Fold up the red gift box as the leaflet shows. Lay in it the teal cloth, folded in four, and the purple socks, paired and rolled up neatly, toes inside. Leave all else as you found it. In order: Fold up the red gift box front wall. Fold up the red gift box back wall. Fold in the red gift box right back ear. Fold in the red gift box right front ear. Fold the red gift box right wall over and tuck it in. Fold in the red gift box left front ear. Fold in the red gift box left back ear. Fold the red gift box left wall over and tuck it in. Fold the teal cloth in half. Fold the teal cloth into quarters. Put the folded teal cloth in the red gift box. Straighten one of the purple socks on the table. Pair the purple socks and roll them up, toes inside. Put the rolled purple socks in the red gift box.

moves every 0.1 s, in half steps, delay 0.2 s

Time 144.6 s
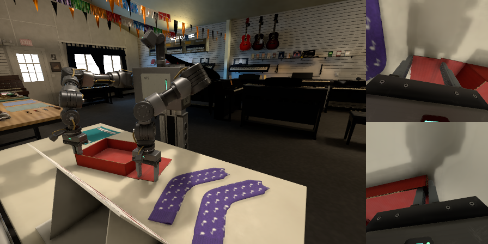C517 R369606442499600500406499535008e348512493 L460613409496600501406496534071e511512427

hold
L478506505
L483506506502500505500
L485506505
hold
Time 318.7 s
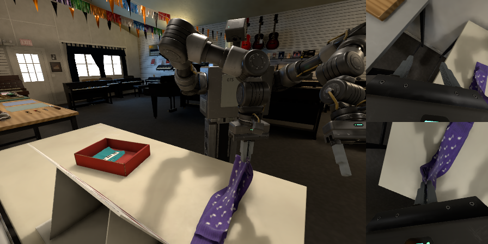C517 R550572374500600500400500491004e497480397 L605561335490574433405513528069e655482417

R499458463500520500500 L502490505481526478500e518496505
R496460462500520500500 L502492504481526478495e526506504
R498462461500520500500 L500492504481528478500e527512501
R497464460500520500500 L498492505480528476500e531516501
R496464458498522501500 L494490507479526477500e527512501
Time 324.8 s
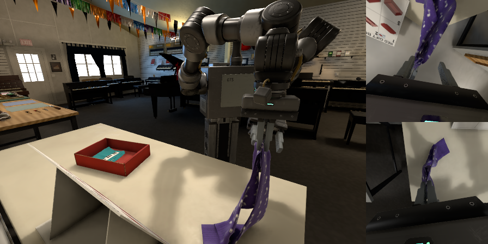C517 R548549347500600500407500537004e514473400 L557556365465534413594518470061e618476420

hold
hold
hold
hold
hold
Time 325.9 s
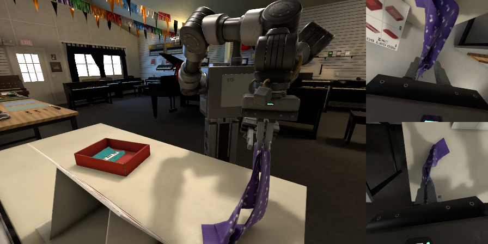C517 R548549347500600500407500537004e514473400 L553560364466534413594518470029e615482418

L483514468503496507500
L485512467502498505500
L486510469
L487510471501500502500
L491508475
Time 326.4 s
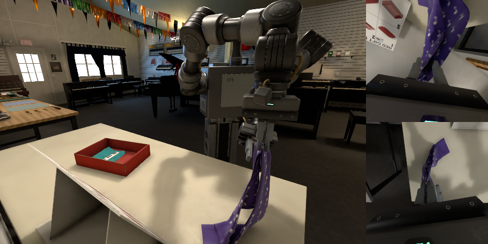C517 R548549347500600500407500537004e514473400 L549564356466534412593524473029e613487416

L493504484
hold
L500500500
hold
hold
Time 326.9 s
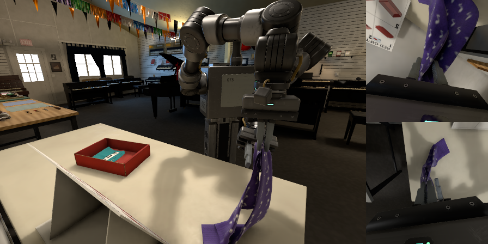C517 R548549347500600500407500537004e514473400 L548565352466534412593525473029e612489416

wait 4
R501498502500500500509
hold
R500500500500500500509
R500500500
hold
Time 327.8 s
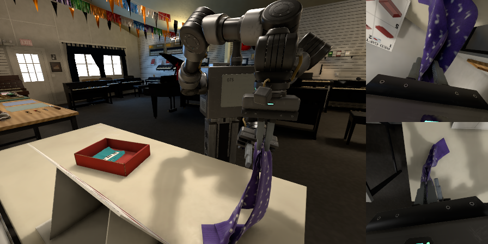C517 R548549347500600500407500536005e514473400 L548565352466534412593525473029e612489416

hold
L500500500
hold
hold
L500500500500500500471
hold
hold
L501500502
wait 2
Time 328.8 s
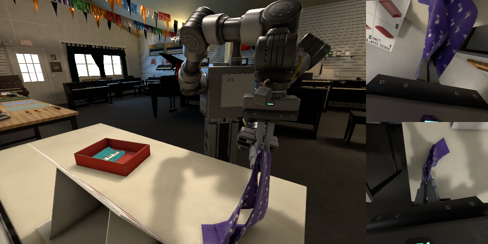C517 R548549347500600500407500536005e514473400 L548565352466534412593525473003e612489416

L498504501
L498508501
L496512502
L496516502
L495518502
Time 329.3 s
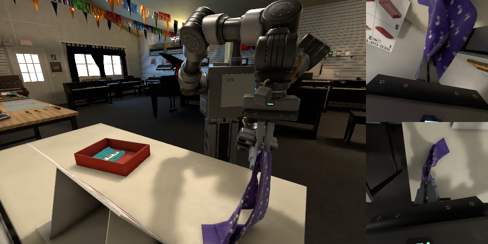C517 R548549347500600500407500536005e514473400 L547567352466534412593525473003e612490415

L495520502
L497520503
L497520503
L497520503
L497520503
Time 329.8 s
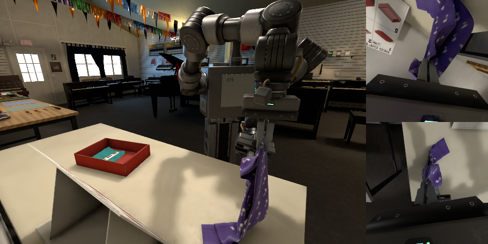C517 R548549347500600500407500536004e514473400 L546572352466534412593525473003e610494415

L497516503
L499514503
L500512504
L500508504
L501504502
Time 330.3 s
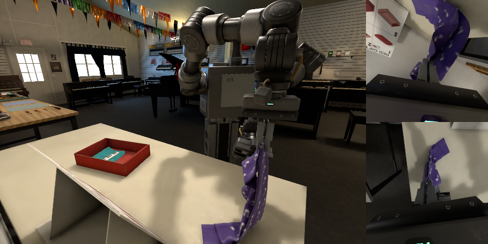C517 R548549347500600500407500536004e514473400 L546576353466534412593525473003e608497414

hold
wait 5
R500500500500500500490
L500500500499500498514
hold
hold
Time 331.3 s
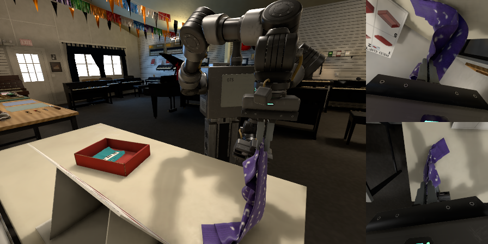C517 R548549347500600500407500536003e514473400 L546577353466534412593525473003e608497414

hold
hold
L501498502
L502498505500500500506
L508492518
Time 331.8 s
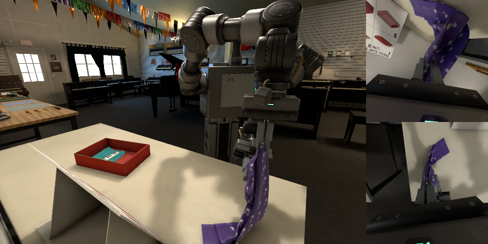C517 R548549347500600500407500536003e514473400 L546577353466534412593524473017e608497414

L515484528500500500506
L521476537
L524472538499502498512
L523466536498502496500
L524460529498502495512e521472504
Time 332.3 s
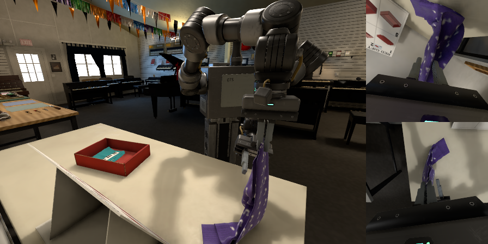C517 R548549347500600500407500536003e514473400 L549573359466534412593524473036e612493414

L519456522497502493500e519468507
L516454517496504491508e516462510
L512454508496504491500
L513456501497502493503
L511466495498502495500
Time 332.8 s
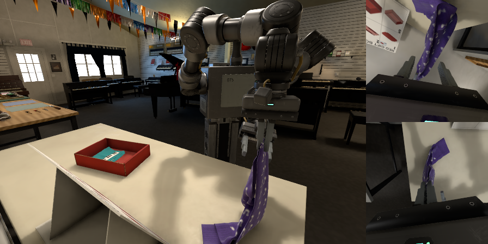C517 R548549347500600500407500536003e514473400 L554563366465534413594517470061e616484417

L506476495498502495500
L503488497
hold
hold
hold
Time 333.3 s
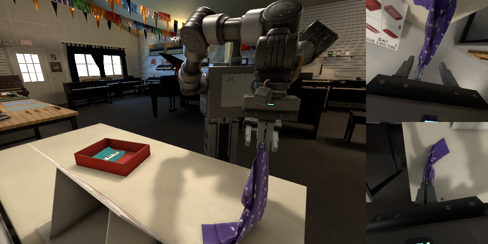C517 R548549347500600500407500536003e514473400 L556556365466534412594513468064e618479418

L499498492502498504500
L494498481504496509500
L488498468506494513500
L484498459506494513497
L482500455506496513500
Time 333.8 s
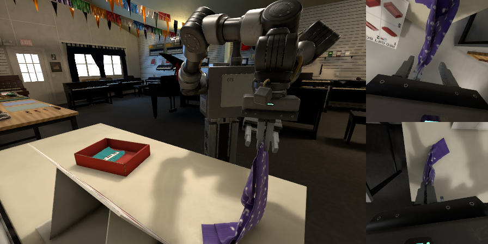C517 R548549347500600500407500536003e514473400 L555556361466534412594518471064e619480417

L481500454501496513500
L481500454499498512500e489514496
L480502456498498510500e478510501
L482502460e476504504
L482504464500500504495e471506504
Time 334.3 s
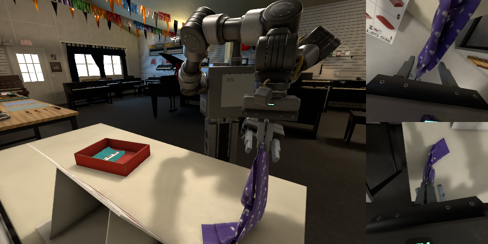C517 R548549347500600500407500536003e514473400 L550556349466532412593528475061e618484416

L487504471e476504504
L492504482e482504504
L496502491
hold
hold
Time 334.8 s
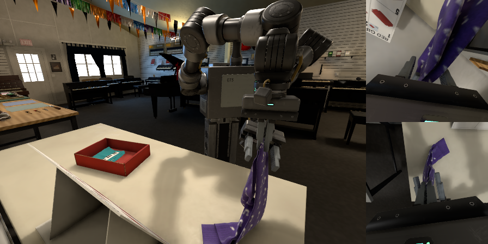C517 R548549347500600500407500536003e514473400 L547557343465531412592530475056e613485417

L501500502500500500484
hold
L500498500
hold
L500498500500500500485
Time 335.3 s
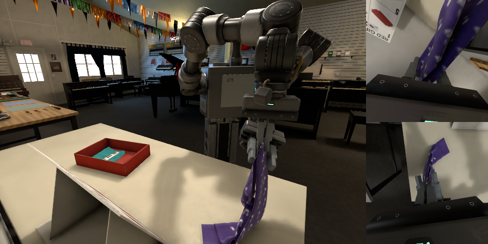C517 R548549347500600500407500536003e514473400 L547557343465531412592530475040e613485417

L500500500
hold
hold
L501500502500500500475
L499500503
hold
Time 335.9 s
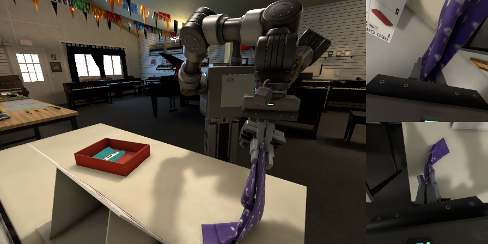C517 R548549347500600500407500536003e514473400 L547557343465531412592530475018e613485417

L504502498
hold
hold
hold
hold
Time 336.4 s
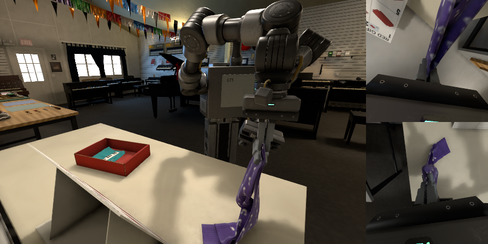C517 R549549347501600499407501536003e514474400 L546557343465531412592530474004e612485417

hold
hold
hold
hold
hold
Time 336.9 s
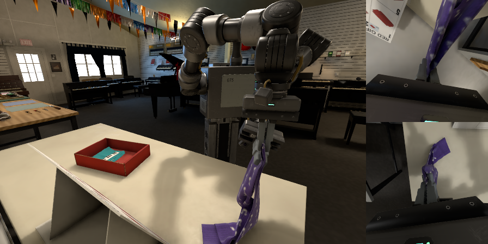C517 R549549347501600500407501536003e514474400 L546557343465531412592530474004e612485417

hold
hold
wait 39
L502502499
hold
hold
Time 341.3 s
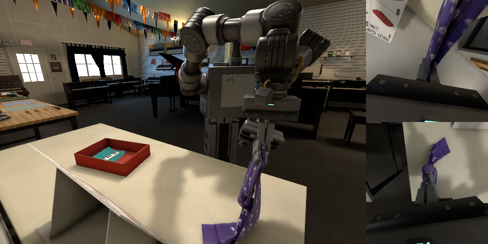C517 R549549347500600500407501536003e514474400 L546557343465531412592530474004e612485417

L504500500
hold
hold
hold
R500500500500500500500
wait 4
R500500500
hold
hold
hold
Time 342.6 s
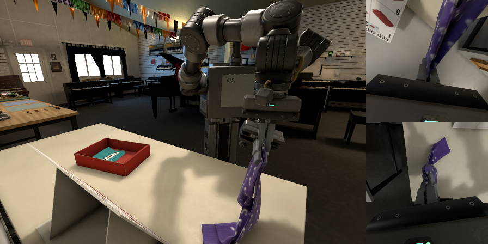C517 R549549347500600500407501536003e514474400 L546557343465531412592530475004e612485417

R498498501500500500519
hold
hold
hold
hold
hold
